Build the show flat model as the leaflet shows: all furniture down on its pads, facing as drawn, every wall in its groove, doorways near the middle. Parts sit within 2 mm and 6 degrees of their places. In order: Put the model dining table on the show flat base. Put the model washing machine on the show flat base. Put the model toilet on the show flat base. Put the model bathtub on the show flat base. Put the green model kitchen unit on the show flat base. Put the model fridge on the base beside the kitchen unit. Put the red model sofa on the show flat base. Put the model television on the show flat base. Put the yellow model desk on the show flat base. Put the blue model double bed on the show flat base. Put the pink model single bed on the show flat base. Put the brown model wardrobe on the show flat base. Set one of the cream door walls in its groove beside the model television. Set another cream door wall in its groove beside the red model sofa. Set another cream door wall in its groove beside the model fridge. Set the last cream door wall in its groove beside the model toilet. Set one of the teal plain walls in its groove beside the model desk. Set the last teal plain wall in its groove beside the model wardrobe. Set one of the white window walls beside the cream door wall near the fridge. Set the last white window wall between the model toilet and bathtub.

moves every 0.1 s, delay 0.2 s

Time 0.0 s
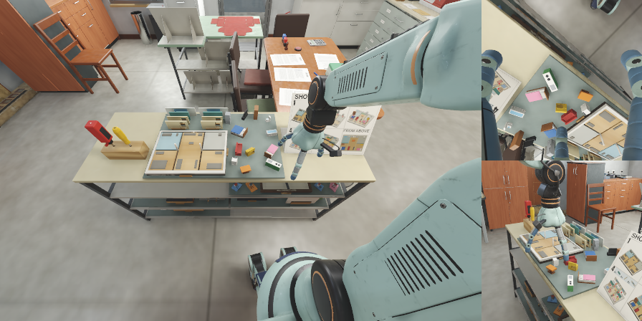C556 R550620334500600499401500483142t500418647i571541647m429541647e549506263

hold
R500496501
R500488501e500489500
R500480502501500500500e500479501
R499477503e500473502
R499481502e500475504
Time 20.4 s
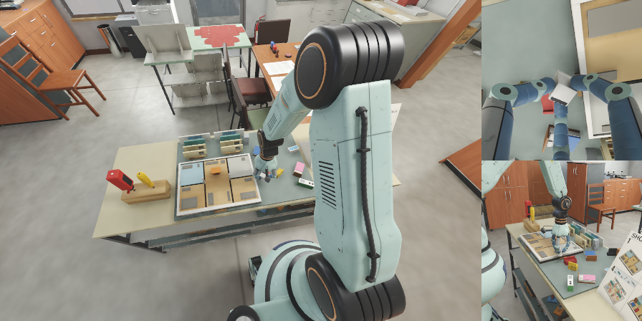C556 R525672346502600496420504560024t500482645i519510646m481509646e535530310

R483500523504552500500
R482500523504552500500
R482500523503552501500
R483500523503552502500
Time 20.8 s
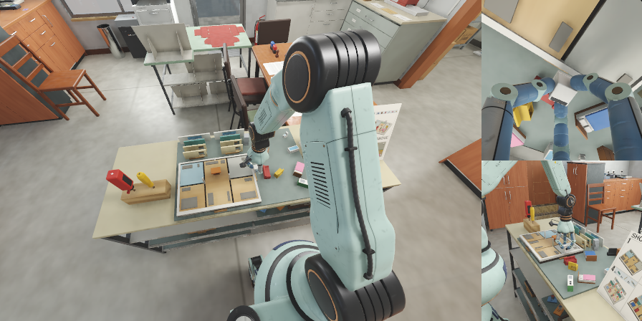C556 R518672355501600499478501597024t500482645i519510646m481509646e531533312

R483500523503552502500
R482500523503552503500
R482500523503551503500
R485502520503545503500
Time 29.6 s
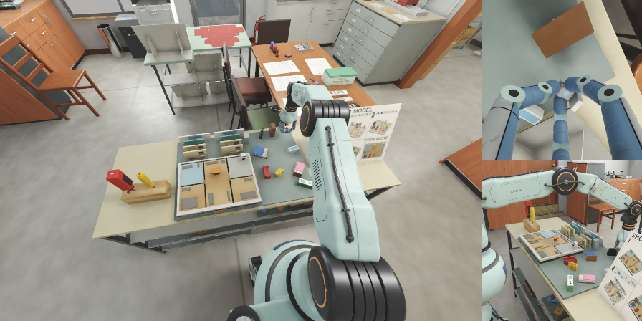C556 R561673418500600500582499557011t500489645i513505646m486506646e556579338

R445487474500484500500
R442494473500484500500
R441497473499484500500t500504498i486498494m514497494
R442500473499483500500
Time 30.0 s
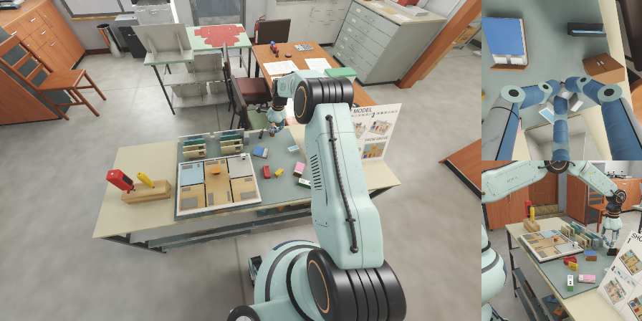C556 R539665408501600501568499573011t500489645i513505646m486506646e546561333

R442500473500483501500
R441500472500484501500
R442500472499484500500
R440500472499483500500
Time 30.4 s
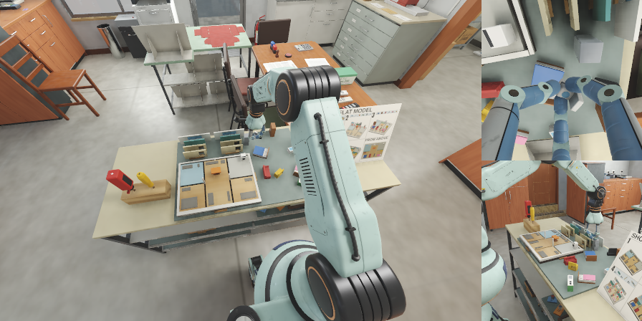C556 R517664398501600501550499586011t500489645i513506646m486506647e533552327

R442500473500483500500
R441500472500483500500t500503499
R441500473500483501500m514497493
R442500473499483501500i486498494
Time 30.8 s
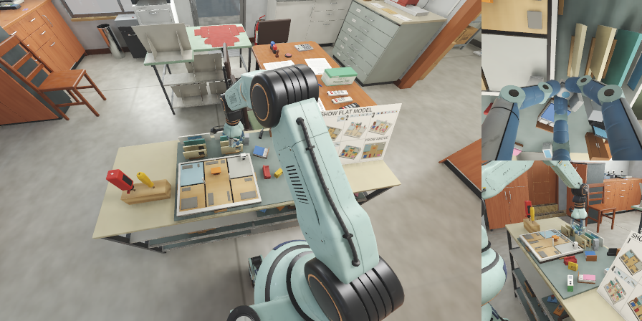C556 R488664384501600501524498597011t500489645i513506646m486506647e519549321

R441501472500483500500
R442506472500484500500
R444511474500485501500
R457518480500488501500m515497493
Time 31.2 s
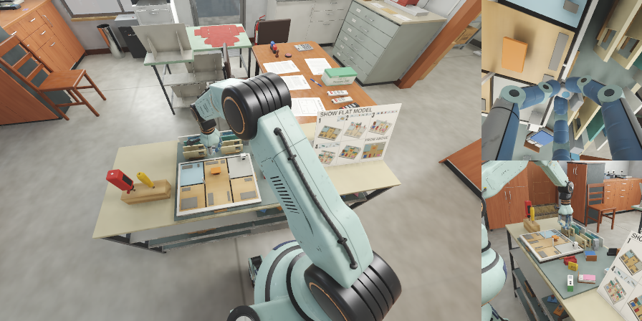C556 R462665372501600502498498600011t500489645i513506647m486507646e506551315

R469524486500491500500t500502499
R483524492500495500500
R493520497500498501500
R498511500
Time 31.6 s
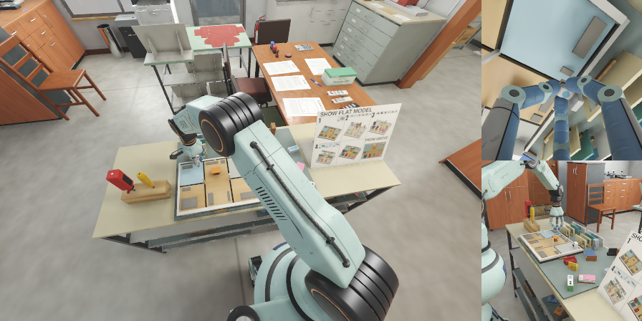C556 R445673364501600501482499598011t500489645i513506647m486507646e495559312

Rm515497493
Ri485498493
hold
R501501500
R501503500501501500500
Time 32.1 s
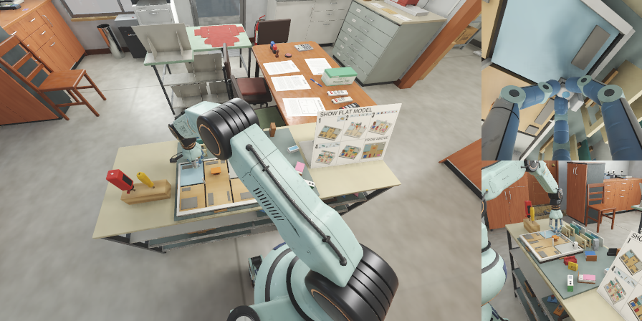C556 R444677364500600501481499598011t500489645i513506647m486507646e493562312

R501504499503501501500m515498493
R501505498504501501500t500501499
R501505498503501501500
R501505499
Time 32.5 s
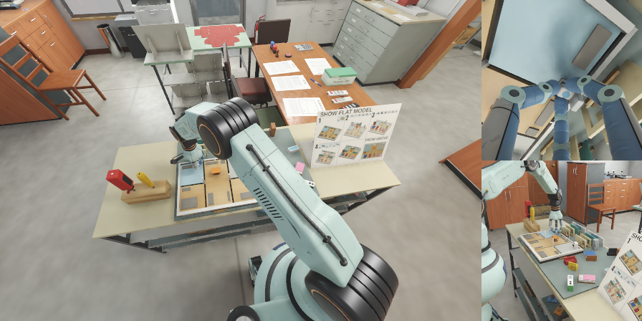C556 R445679364500600504482496598011t500489645i513506647m487507646e493562312

R501505500
R500505501m515497493
R500504500
hold
